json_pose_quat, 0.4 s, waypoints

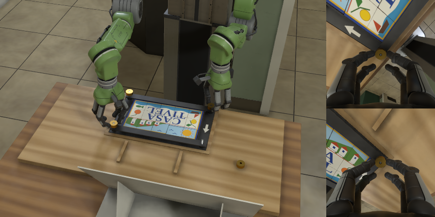R 504 -107 57, 0 0 -100, 76 -65 0, 22, tips 19 -18 147, 18 19 147, -18 17 147, -18 -18 146. L 305 193 57, 0 0 -100, -76 -65 0, 24, tips 18 20 147, 18 -20 147, -18 -19 147, -18 19 146. Base. Camera 1394 403 1004, -70 -26 -66, -35 94 1
{"right": {"position": [0.504, -0.107, 0.057], "rotation": [0.002, -0.908, -0.420, -0.001], "gripper": 0.022, "thumb": [0.019, -0.018, 0.147], "index": [0.018, 0.019, 0.147], "middle": [-0.018, 0.017, 0.147], "ring": [-0.018, -0.018, 0.146]}, "left": {"position": [0.305, 0.193, 0.057], "rotation": [0.001, 0.909, -0.418, -0.001], "gripper": 0.024, "thumb": [0.018, 0.020, 0.147], "index": [0.018, -0.020, 0.147], "middle": [-0.018, -0.019, 0.147], "ring": [-0.018, 0.019, 0.146]}, "base": [0.000, 0.000, 0.000]}

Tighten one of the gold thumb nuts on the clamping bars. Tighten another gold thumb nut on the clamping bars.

{"right": {"position": [0.500, -0.100, 0.057], "rotation": [0.000, -0.988, -0.154, -0.003], "gripper": 0.004, "thumb": [0.019, -0.003, 0.140], "index": [0.018, -0.003, 0.138], "middle": [-0.018, -0.002, 0.138], "ring": [-0.018, 0.001, 0.139]}, "left": {"position": [0.314, 0.197, 0.057], "rotation": [0.001, 0.770, -0.639, 0.002], "gripper": 0.004, "thumb": [0.018, 0.000, 0.138], "index": [0.018, 0.009, 0.134], "middle": [-0.018, 0.007, 0.135], "ring": [-0.018, -0.006, 0.135]}}
